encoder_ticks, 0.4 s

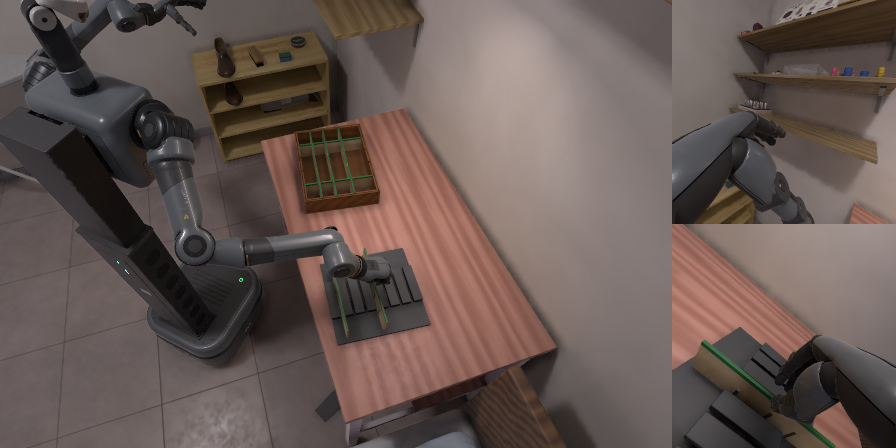R joints -49 37 45 89 61 -40 -1, 104 -782 103, 3 -6 -100, 66 -75 6, 13, tips 17 32 124, 25 61 125, 6 61 125, -13 40 67. L joints 33 62 -11 125 -130 49 -100, 556 64 499, 40 -74 -54, -90 -21 -38, 96, tips 17 13 122, 29 -106 123, 6 -107 125, -18 -107 121. Torso joints 739. Base. Camera -440 -927 1187, 51 26 -82, 43 -90 -2
1491,2474,2561,3058,2740,1598,2031,13,17,32,124,25,61,125,6,61,125,-13,40,67,2421,2755,1927,3474,572,2603,908,96,17,13,122,29,-106,123,6,-107,125,-18,-107,121,739,0,0,2048

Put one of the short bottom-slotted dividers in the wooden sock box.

1495,2472,2556,3055,2733,1601,2033,12,17,32,124,25,62,125,6,61,125,-13,40,67,2421,2755,1927,3474,571,2603,908,96,17,13,122,29,-106,124,6,-107,125,-18,-107,121,739,0,0,2048
